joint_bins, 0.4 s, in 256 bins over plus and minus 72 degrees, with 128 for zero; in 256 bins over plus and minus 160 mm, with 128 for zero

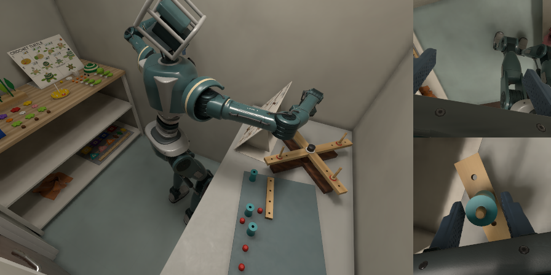R joints 86 66 -92 81 -78 71 -44, 523 -392 150, 17 26 -95, 83 -56 0, 47. L joints 154 85 -119 125 -65 115 -136, 284 362 351, 1 1 -100, -1 -100 -1, 110. Torso joints 432. Base. Camera -358 -762 865, 43 56 -71, 79 -61 0

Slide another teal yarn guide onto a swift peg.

136 130 133 130 129 140 131 109 128 128 128 128 128 128 128 255 128 128 128 128
